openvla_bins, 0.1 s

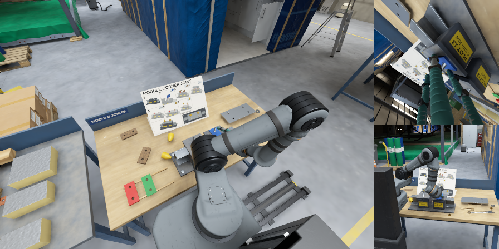R 186 57 861, -39 -22 89, 25 91 33, 62. Base. Camera 1632, 0 -66 -76

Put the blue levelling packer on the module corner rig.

128 128 128 128 128 128 147 128 128 128
